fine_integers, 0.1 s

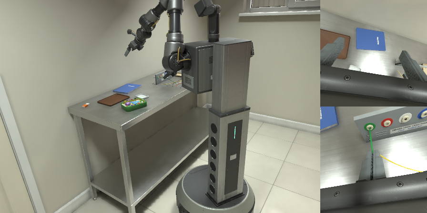R 635 57 921, 66 36 -66, 48 -88 0, 2. L 491 363 1198, 77 19 -61, 40 -89 22, 110. Base. Camera -1147 873 1485, 85 -36 -39, -41 -91 -6
63485,5682,92107,-26001,-6597,-11851,166,49058,36261,119754,27056,7284,13752,11000,0,0,0

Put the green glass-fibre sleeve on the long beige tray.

60740,4195,92748,-26027,-6597,-11840,0,49058,36264,119755,27055,7286,13755,11000,1,0,1
